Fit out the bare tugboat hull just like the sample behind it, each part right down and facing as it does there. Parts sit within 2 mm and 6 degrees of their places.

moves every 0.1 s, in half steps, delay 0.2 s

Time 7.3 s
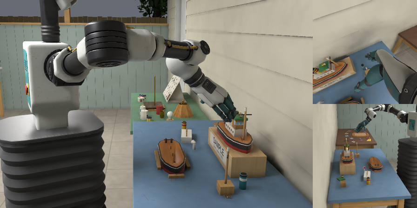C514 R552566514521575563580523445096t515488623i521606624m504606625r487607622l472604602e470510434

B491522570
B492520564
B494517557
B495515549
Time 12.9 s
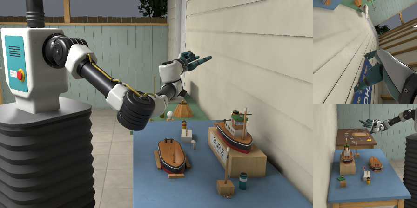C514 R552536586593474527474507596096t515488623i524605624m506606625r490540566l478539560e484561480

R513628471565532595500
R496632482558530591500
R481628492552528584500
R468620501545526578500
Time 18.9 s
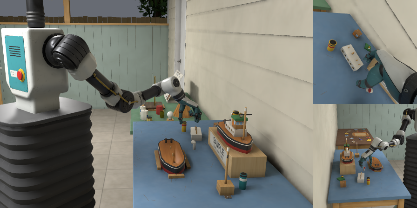C514 R542618638503600494593500537073t515503624i523591625m506590625r490540566l479539560e461576576

B507516487
B511522482
B515528478
B517534473
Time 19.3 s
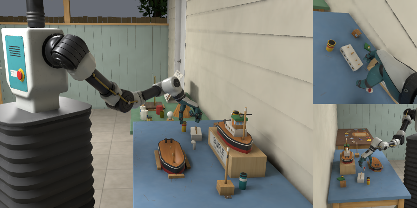C514 R543618638503600494594500535073t515503624i523591625m506590625r490540566l479539560e459576579

B520538469
B523543464
B525548461
B528553458
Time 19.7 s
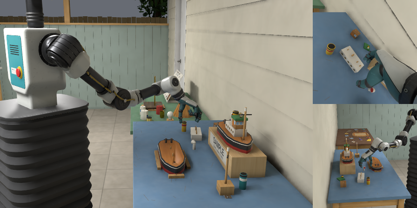C514 R543618641502600493596500528073t515503624i523591625m506590625r490540566l479539560e456576588

B530556454
B531557452
B533560451
B533562450
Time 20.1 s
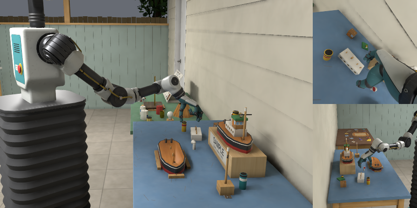C514 R544617644501600493599500515073t515503624i523591625m506590625r490540566l479539560e451576603

B534563449
B534563448
B534562448
B534563448
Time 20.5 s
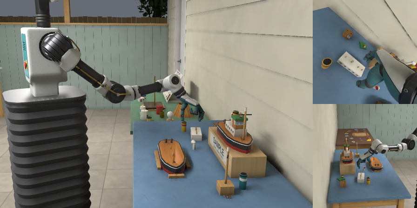C514 R547618648500600493600500500073t515503624i523591625m506590625r490540566l479539560e448576622

B532560451
B531558453
B530554455
B528552457
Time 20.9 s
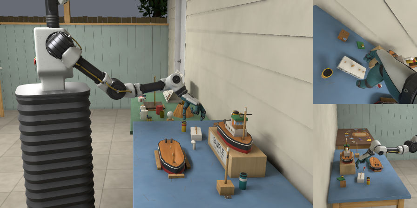C514 R549618652499600493599500486073t515503624i523591625m506590625r490540566l479539560e448576641

B525548461
B523544464
B520539468
B517534473
